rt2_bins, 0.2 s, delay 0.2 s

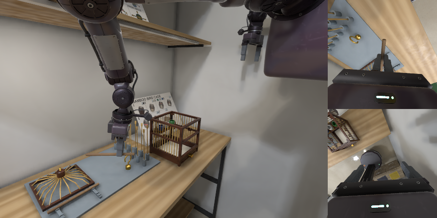R 439 -312 528, 0 0 -100, 0 -100 0, 110. L 417 407 172, 5 9 -99, -90 43 0, 9. Base. Camera -112 544 487, 83 -50 -27, -51 -86 4

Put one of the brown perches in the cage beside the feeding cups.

0 128 128 128 128 128 128 0 130 112 136 128 128 98 242 128 128 128
